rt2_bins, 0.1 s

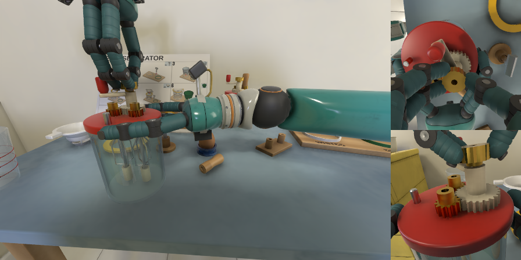R 424 72 125, 0 100 -7, 100 0 -10, 105, tips 0 -63 146, 12 60 147, -12 58 147. L 448 76 188, -3 -1 -100, 99 -16 -3, 15, tips 0 17 145, 12 -14 146, -12 -16 146. Base. Head -6 22. Camera 195 -10 199, 92 -10 -38, -11 -99 0

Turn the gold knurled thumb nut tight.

0 128 128 128 128 128 128 72 128 128 128 128 128 128 128 128 128 128 127 128 128 127 86 255 128 126 127 128 130 127 128 130 127 128 128 128 128 128
